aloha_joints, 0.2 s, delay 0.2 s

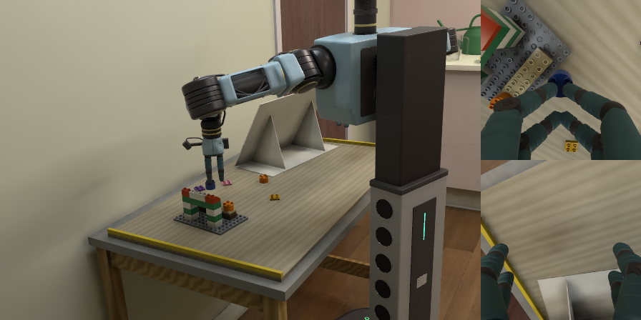R joints 71 82 -84 130 79 -82 -41, 352 -298 928, 0 0 -100, 0 100 0, 112, tips 19 -66 131, 19 66 131, -19 66 131, -19 -66 131. L joints 54 84 -76 123 -106 73 7, 360 339 875, 0 0 -100, 83 -55 1, 5, tips 18 9 131, 19 -11 132, -19 -5 131, -19 5 130. Torso joints 729. Base. Camera -973 1199 1465, 77 -55 -32, -60 -80 -7
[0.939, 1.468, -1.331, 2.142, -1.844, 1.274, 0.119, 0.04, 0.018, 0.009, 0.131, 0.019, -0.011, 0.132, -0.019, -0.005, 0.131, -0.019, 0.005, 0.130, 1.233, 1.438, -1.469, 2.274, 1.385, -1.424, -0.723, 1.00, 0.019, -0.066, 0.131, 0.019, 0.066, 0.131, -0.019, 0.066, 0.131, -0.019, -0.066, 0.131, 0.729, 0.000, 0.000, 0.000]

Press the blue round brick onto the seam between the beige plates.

[0.884, 1.602, -1.357, 2.232, -1.858, 1.190, 0.440, 0.00, 0.018, -0.005, 0.124, 0.019, 0.012, 0.120, -0.019, 0.013, 0.120, -0.019, -0.014, 0.119, 1.233, 1.437, -1.469, 2.273, 1.385, -1.425, -0.723, 1.00, 0.019, -0.066, 0.131, 0.019, 0.066, 0.131, -0.019, 0.066, 0.131, -0.019, -0.066, 0.131, 0.729, 0.000, 0.000, 0.000]
